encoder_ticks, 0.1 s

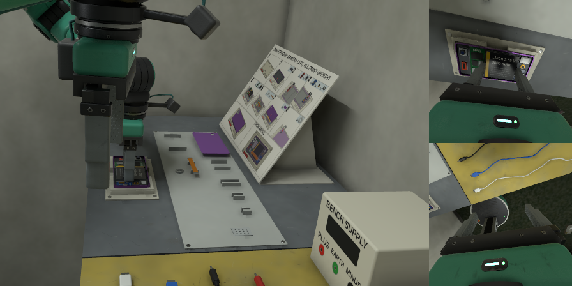R joints 54 56 -64 128 -108 98 -114, 437 -245 262, 0 0 -100, 0 -100 0, 110. L joints 25 46 -61 110 45 -83 63, 422 233 30, -1 0 -100, 13 -99 0, 68. Torso joints 802. Base. Camera 496 -703 451, 11 93 -35, 99 -8 10
2664,2689,1321,3506,819,3161,752,110,2338,2574,1350,3299,2555,1109,2763,68,802,0,0,2048

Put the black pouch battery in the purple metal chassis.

2664,2689,1321,3506,819,3161,752,110,2337,2573,1348,3298,2551,1109,2764,66,802,0,0,2048
